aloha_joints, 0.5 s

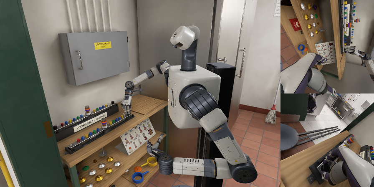R joints 75 94 -101 99 -52 54 94, 376 -448 48, 0 0 -100, 33 94 0, 19, tips 14 28 124, 23 61 125, 6 62 126, -10 42 56, -22 42 51. L joints -36 8 -15 123 77 -64 46, 216 -46 53, -29 -92 26, -64 38 66, 96, tips 15 12 123, 21 -106 124, 4 -106 125, -13 -107 122, -28 -104 102. Torso joints 687. Base. Camera 330 808 662, -4 -94 -34, -100 6 -4
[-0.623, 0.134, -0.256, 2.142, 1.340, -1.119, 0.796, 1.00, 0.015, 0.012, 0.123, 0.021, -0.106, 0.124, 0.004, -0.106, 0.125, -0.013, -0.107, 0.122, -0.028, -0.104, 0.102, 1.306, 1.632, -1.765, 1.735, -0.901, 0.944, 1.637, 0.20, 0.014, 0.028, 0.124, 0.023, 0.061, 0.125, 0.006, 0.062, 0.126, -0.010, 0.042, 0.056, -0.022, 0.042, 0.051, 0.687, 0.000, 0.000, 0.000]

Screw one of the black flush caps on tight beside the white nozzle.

[-0.624, 0.134, -0.255, 2.143, 1.340, -1.119, 0.797, 1.00, 0.015, 0.012, 0.123, 0.021, -0.106, 0.124, 0.004, -0.106, 0.125, -0.013, -0.107, 0.122, -0.028, -0.104, 0.102, 1.304, 1.631, -1.764, 1.737, -0.903, 0.939, 1.641, 0.04, 0.018, 0.043, 0.120, 0.022, 0.053, 0.123, 0.005, 0.054, 0.121, -0.011, 0.043, 0.055, -0.022, 0.042, 0.052, 0.687, 0.000, 0.000, 0.000]
